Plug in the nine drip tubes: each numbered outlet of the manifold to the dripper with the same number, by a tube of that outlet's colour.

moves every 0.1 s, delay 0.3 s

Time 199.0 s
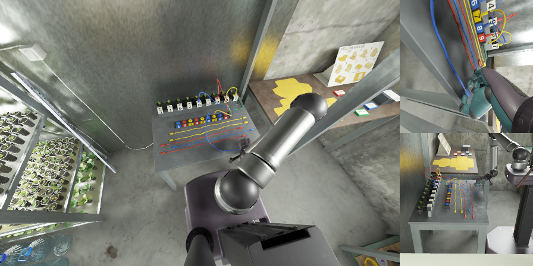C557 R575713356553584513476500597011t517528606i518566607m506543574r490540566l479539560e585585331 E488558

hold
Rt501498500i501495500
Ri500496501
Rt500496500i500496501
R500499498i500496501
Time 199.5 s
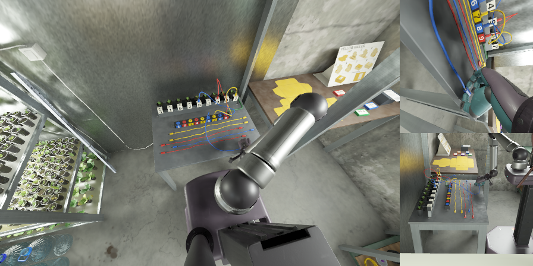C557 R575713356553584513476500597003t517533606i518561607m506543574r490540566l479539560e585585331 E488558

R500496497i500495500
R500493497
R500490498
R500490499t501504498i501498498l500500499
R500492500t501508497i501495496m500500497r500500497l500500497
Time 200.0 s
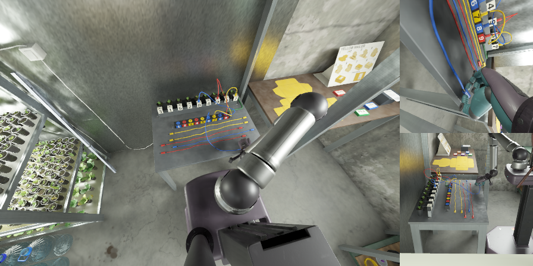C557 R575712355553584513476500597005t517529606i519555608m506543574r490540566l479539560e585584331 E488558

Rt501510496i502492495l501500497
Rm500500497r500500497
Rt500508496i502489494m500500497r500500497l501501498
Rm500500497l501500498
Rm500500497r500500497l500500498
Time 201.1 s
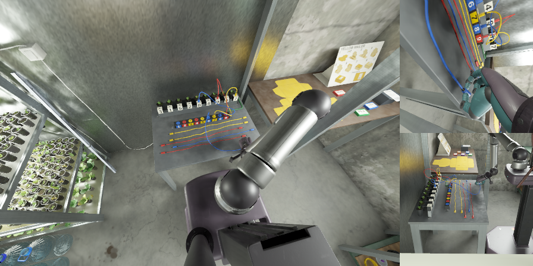C557 R575709355553584513476500597001t517534606i521556609m506543567r491540559l479540554e584581330 E488558

R499466502501502503500t504526481i505473476m500501499l500501499
R499451506501504506500t504528480i506472475e486444471
R498440510502508511500t504526482i506473477m500501499r500501499e481432459
R498434514504513516500t504523484i506474479e477428448
R497435517505516520500l500500499e475434444
R497439519506518523500
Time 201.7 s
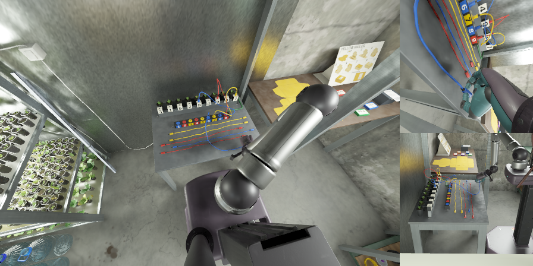C557 R574703356552585513477499597001t517534606i519556609m506544564r490542557l478541552e581571326 E488558

R496444523507518525500
R496447527508518525500
R495451531509518525500
R493455536510518525500
R492460541511518525500
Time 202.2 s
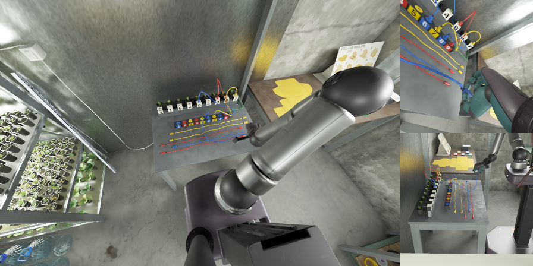C557 R573679362533594510497490599001t518535606i519556609m506545563r490543556l478542551e572546306 E488558

R490465546511518525500
R489470550512518525500
R487475553512518524500
R486481554513518524500e516516517
R486486556514518523500e520522523
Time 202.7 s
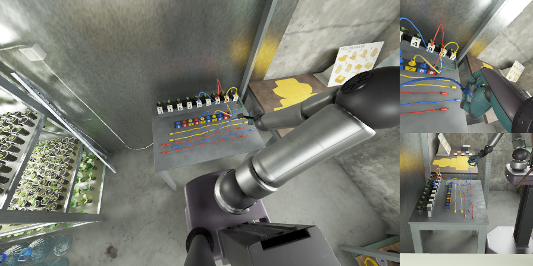C557 R569659379500598521530480593001t518535606i519556609m506545563r490543556l478542551e568540295 E488558

R486491556515518523500e526530528
R486495556516518522500e527536532
R485499556517518521500t504524483i507473476e527542536
R485502555517519521500t504525482i507472475e525548539
R485506555517519521500t504526481i508471474e523553542
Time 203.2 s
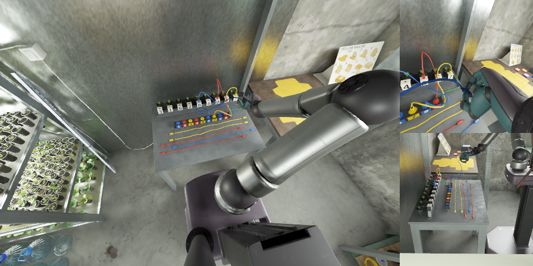C557 R564651402477588541559479578001t518535606i519556609m506545563r490543556l478542551e574546302 E488558

R485509553517519521500e519558543
R485513552517518520500e514564545
R484517550518518519500
R484523549519519518500
R484531548519519517500
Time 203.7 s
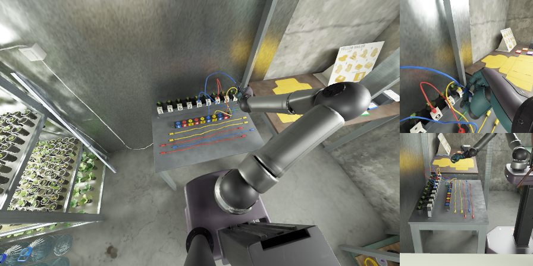C557 R558652426468567567582484555001t518535606i518556609m506545563r490543556l478542551e584565317 E488558

R485540545518518515500
R486549540515515512500
R489551530511511509500
R493547520
R496536510
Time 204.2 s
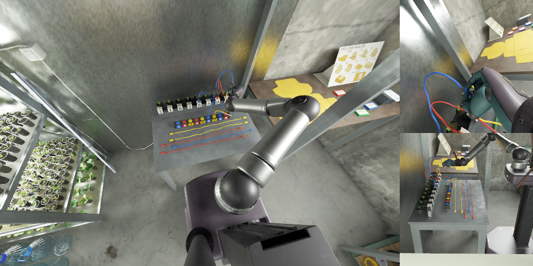C557 R553661447474540588595495530001t518535606i518556609m506545563r490543556l478542551e584594335 E488558

R498526504e492526506
R499516501
R500510500
R500506500
R499504500
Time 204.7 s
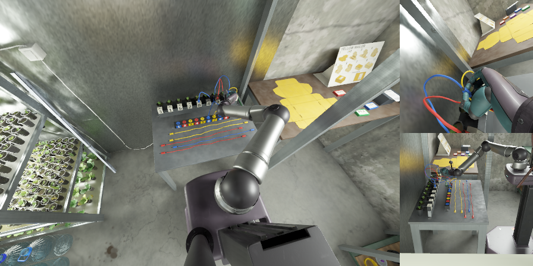C557 R550678456481529594598500520001t518535606i518556609m506545563r490543556l478542551e576614345 E488558

R499503499
hold
R500500499
hold
Rt503526482i508471473
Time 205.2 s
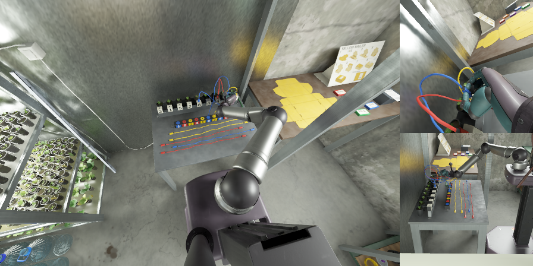C557 R550680456481529594598500520001t518535606i518556609m506545563r490543556l478542551e576616345 E488558

hold
hold
hold
hold
hold
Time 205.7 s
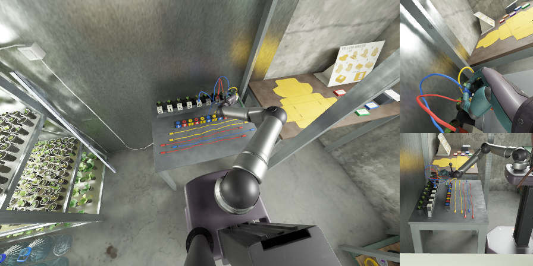C557 R550681456481529594598500520001t518535606i518556609m506545563r490543556l478542551e575616345 E488558

hold
hold
hold
R501499501
R501500503
R501502504
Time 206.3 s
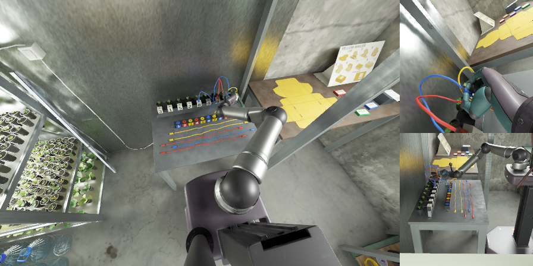C557 R550681456481529594598500520001t517535606i518556609m506545563r490543556l478542551e576616345 E488558

R501505502
R500505500t505527479i508471475
R500504499
R497502499
R494501500
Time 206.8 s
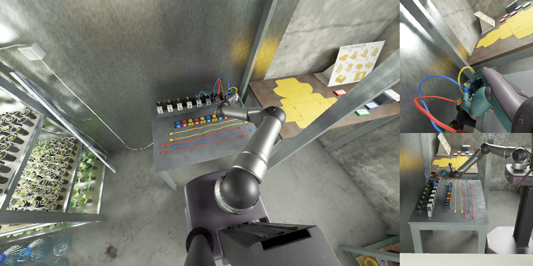C557 R551681457481529594598500520001t517535606i518556609m506545563r490543556l478542551e575617345 E488558

R491500500
R490499501
R489499501
R490499501
R492499500
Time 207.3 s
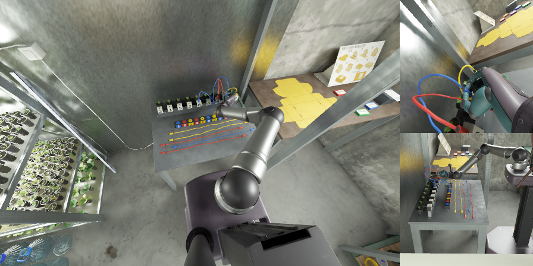C557 R549683458481530594598500520000t518535606i518556609m506545563r490543556l478542551e574618346 E488558

R497498499
R502497498
R507495498
R510494498
R511494498
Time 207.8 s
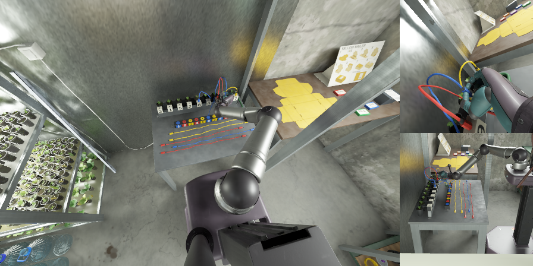C557 R546683458480530594598500520000t518535606i518556609m506545563r490543556l478542551e572618347 E488558

R509496498
hold
hold
hold
hold
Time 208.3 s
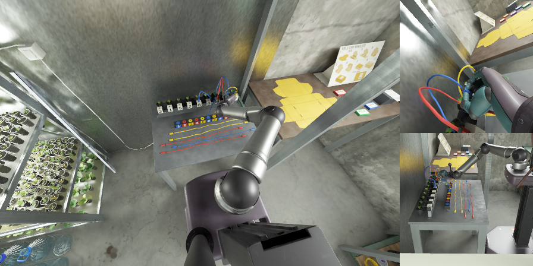C557 R550681458481529594598500520000t518535606i518556609m506545563r490543556l478542551e574617346 E488558

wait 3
R499500498501500499500
R499502498
R498504498502501498500
R499504499
R499505499
R500504499
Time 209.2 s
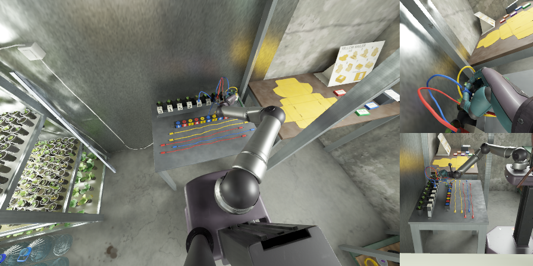C557 R550681458481529594598500520000t518535606i518556609m506545563r490543556l478542551e574617346 E488558

R500504499
R500503498
R500503496
R501502495
R500503495
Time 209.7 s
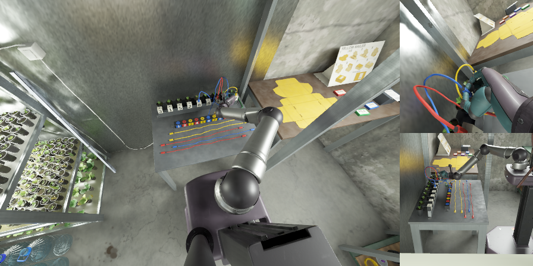C557 R550683458482528594598498519000t518535606i518556609m506545563r490543556l478542551e573619347 E488558

R500504496
R499505496
R498507496
R498508496
R498508496
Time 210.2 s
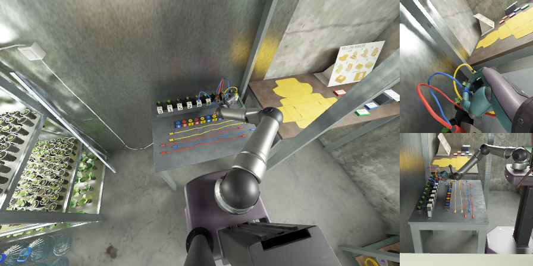C557 R550684457482528594598498519001t519535606i518556609m506545563r490543556l478542551e573619346 E488558

hold
hold
hold
hold
hold
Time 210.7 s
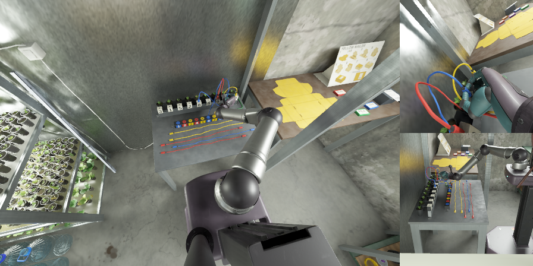C557 R550684457482528594598497519001t519535606i518556609m506545563r490543556l478542551e573620347 E488558

hold
hold
hold
hold
R496502496499500494500
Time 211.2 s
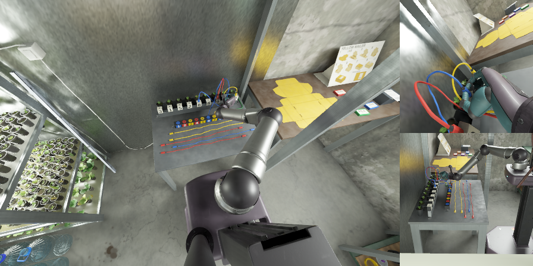C557 R550685457482529594598498519001t519535606i518556609m506545563r490543556l478542551e573620347 E488558

R495500495498500489500
R495499495498500489500
R496500495
R497503495500500497500
R498506495t502527479i508470473
R497508495
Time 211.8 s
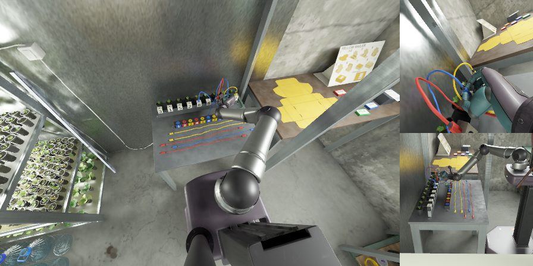C557 R550685456485533593597489519001t519535606i518557609m506545563r490543556l478542551e571618347 E488558

R496511495
R496514495
R495516495
R495518495
R495518495
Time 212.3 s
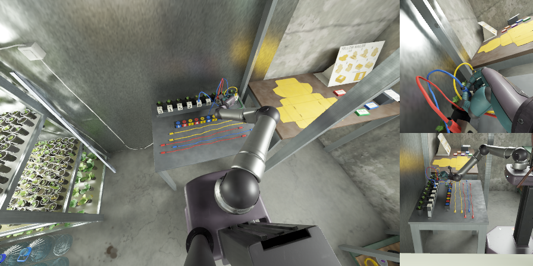C557 R550685457486532594597487519000t519536606i519557609m506545563r490543556l478542551e570619348 E488558

hold
hold
Rt501525481i508468474
hold
hold
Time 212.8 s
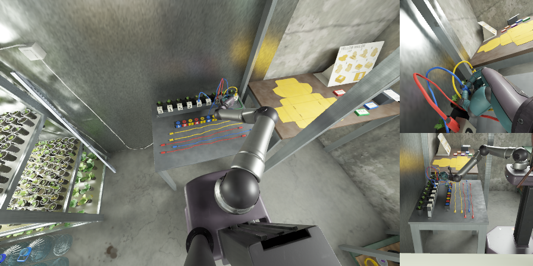C557 R549687457486533593597486519000t521538605i518559609m506545563r490543556l478542551e570620349 E488558

hold
R496515496
hold
R496516496
R496516496
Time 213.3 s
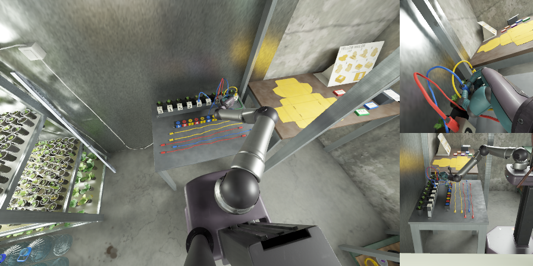C557 R549687457486533593597486519000t522538605i518560609m506545563r490543556l478542551e570620349 E488558

R496518496
R495518495
R495518495
hold
hold
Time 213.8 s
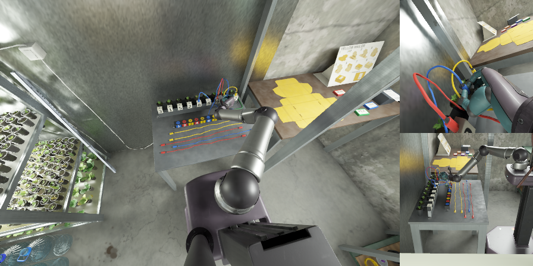C557 R550687458487533593597486519000t524539605i518560609m506545563r490543556l478542551e569620350 E488558

hold
hold
R499507498t498512492i504480490e501507498
R502498501t499500500i500499500e504501497
R503493502t500498500i500502500
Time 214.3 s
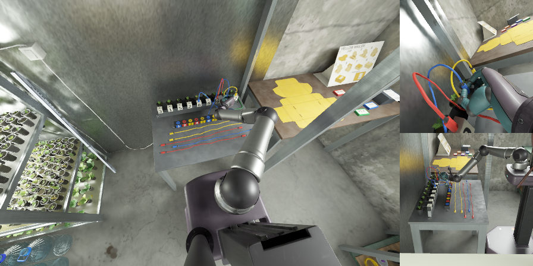C557 R550688457486534593597486519000t525540604i518560609m506545563r490543556l478542551e569621350 E488558

R503488502t500497500i500504500
R503485502t498494501i500505500m500499503r500499502l500499501
R503482501t495493502i500504499m500499506r500499504l501498505
R502483499t494493501i500501499l501499504
R501485499t494497501i500499499m500500506r500499506l501498504
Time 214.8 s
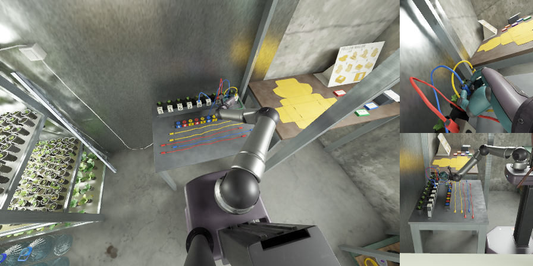C557 R550687457486534593597487520003t525536605i518563609m506545563r490543556l478542551e571620348 E488558

R501489499t497500500m500500505r500499505l500499504
R500494499i500499500m500499505r500499505l500499504
Ri500499500r500500502
Rr500500501
Rr500500501
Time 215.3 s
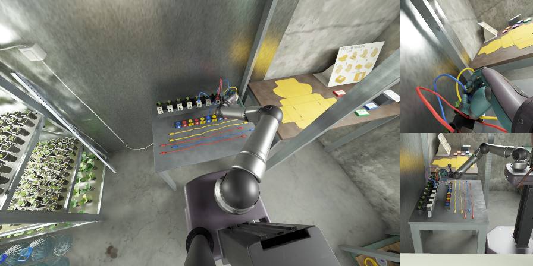C557 R551681457486533593597487519010t518529607i518564608m506544572r490541564l478539557e572617347 E488558

Rt499500500
hold
Rl501500501
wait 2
R499501498t500505500i500495500
R498502497
R497502497i500495500
Ri501495500
Rt500501500i501495500
Rt500497500i501495500
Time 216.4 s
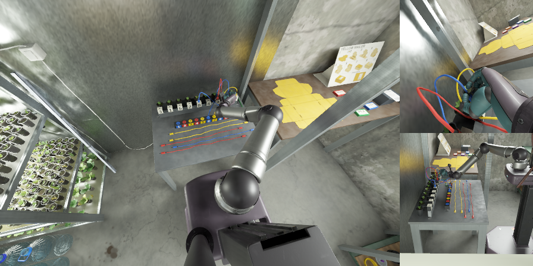C557 R551681457486533593597487519005t517532606i518561608m506543574r490541566l479539560e572616347 E488558

R500499499t500496500i500495499
Rt500503499i500497498m500500499r500500499l500501499
R500501499t501508497i501495496m500500497r500500497l500500498
R499503499t501511495i501493495l501500497
R499505498i502492495m500500497r500500497l501500497
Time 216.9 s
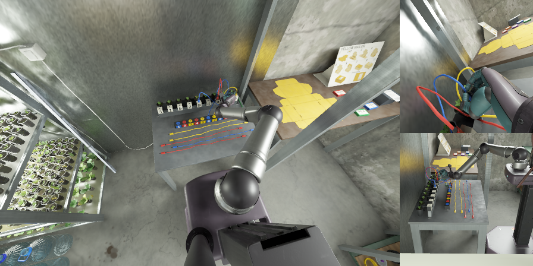C557 R550682457486533593597487519000t517533606i519554608m506543574r490541566l479539560e572617347 E488558

R499506498t501509496m500500497r500500497
R499508498m500500497r500500497l500500497
R499509498m500500497r500500497
R499510498m500500497r500500497l500500498
R499511498i497492496m500500497r500500497l500501498
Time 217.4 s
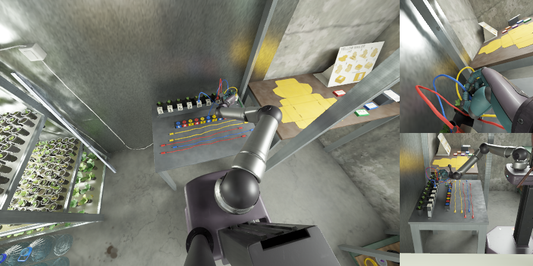C557 R550682457486533593597487519000t519536605i522553607m506543570r490540562l479539556e572617348 E488558

R499512498
R499513498m500501497r499501498l500501498
R497516497
R496517497
R497514498t499508496i502491495m500501499r500501499l500501499
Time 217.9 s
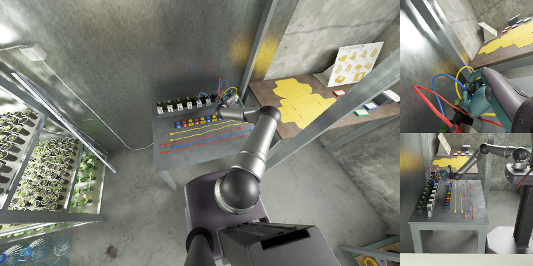C557 R550683458486532594597487519000t520537605i520553607m507543565r491540558l479540553e571618349 E488558

hold
hold
Rr500502499l500501500
hold
hold
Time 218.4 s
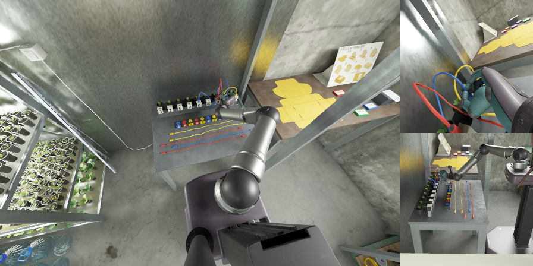C557 R550684458486532594597487519000t521537605i520554607m507545563r490543556l478542551e571619349 E488558

R499506499t498506497i500492496m500500501r500500501l500500501
R500499500t498500500i500500499m500499505r500499502l501498502
R500498500t497493501i498509500m500501507r500499505l501499504
R501497498t498491503i499512501m500499509r500498505l500498505
R502490490t497490503i498512501m500499507l500499504
R502479480t498494501i499505501r500500502e516484491
R498464471500499500500t499499499r500500502l501500502
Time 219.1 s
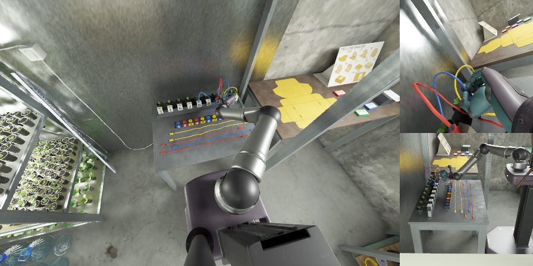C557 R550684457486533593597487520002t519534605i519558607m507545568r490542559l479541554e571618348 E488558

R492453467499497500500t500501499
R482446466497494500500r500500502l500500502
R473445466495491499500r500500502e514447482
R463448467492487498500e510446481
R456454467490484498500r500499501
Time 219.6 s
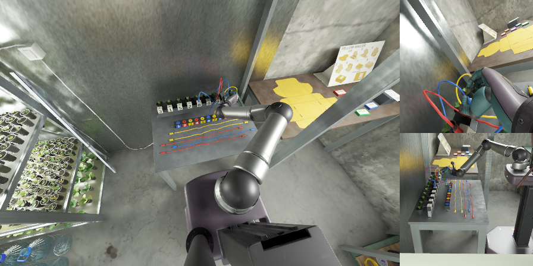C557 R549672449484534593597488521012t517528606i517566608m507543574r490541563l479540558e577609344 E488558

R450462466489481497500r500499501
R447469464489479496500
R444476463489479495500l501499501
R443481462489479495500e490461487
R442487462488479494500e487465490
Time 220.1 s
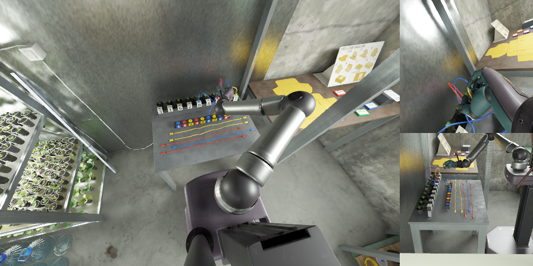C557 R533654436468545584591489540011t517528606i517566608m507543574r490540566l478540559e581588336 E488558

R441490462489478494500
R441494462489478493500
R440497462490478492500
R440501462490479491500
R440504462491479491500e471480505
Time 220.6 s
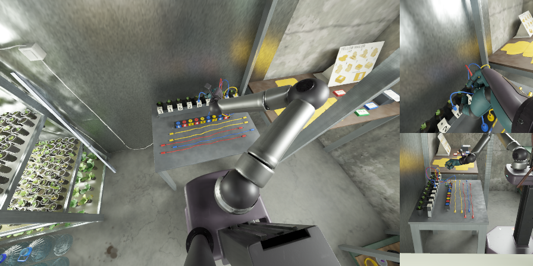C557 R509649421450559563574492566011t517528606i517566608m507543574r490540566l479539560e576572332 E488558

R440508463492479491500
R441512463492478490500
R442517464493478490500
R443522464493478489500e463498517
R445529466494478489500
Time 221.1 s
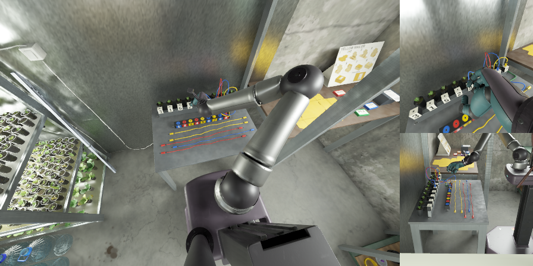C557 R484650406443573539551494586011t517528606i517566608m507543574r490540566l479539560e565562333 E488558

R449535468495478488500
R453543471496478488500
R458549474497478488500
R463556477497480489500e463534530
R468560481498482490500e466540529
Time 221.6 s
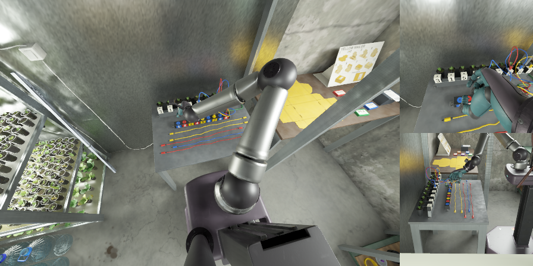C557 R462662392447584515522497597011t517528606i517566608m507543574r490540566l479539560e551562340 E488558

R475563484499485491500e470549529
R480563487499488493500
R487555490
R492545494500496498500
R497532496
